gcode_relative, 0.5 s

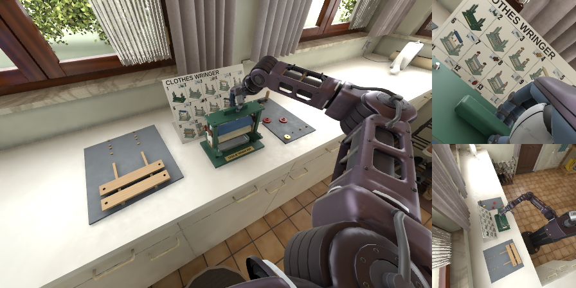R 553 -355 215, 4 1 -100, 100 -3 4, 11, tips 12 25 104, 20 49 105, 5 49 105, -9 36 47, -18 36 43. Base. Head -28 46. Camera 123 -42 559, 61 -32 -72, -47 -88 0

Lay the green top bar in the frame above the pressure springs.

G91 G1 X-0.3 Y0.2 Z-6.6 A0.0 B0.0 C0.0 S0.0
M100 (thumb) -1.7 -17.1 5.8
M100 (index) 1.2 6.2 2.5
M100 (middle) 0.6 6.8 3.8
